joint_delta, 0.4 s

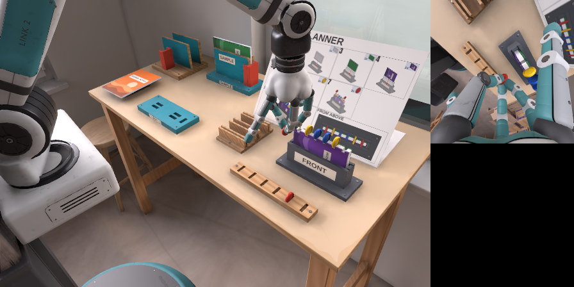R joints 25 26 100 0 55 62, 553 -227 955, 0 -1 -100, 7 -100 1, 2, tips 0 -8 146, 100 -32 140, 6 8 146, -5 7 147, -100 -32 140. Torso joints 642. Camera 70 -624 1395, 44 65 -61, 78 -62 -10

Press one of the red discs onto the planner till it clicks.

R479555387501556520507t500522483i500500500m488484486r513482484l500500500
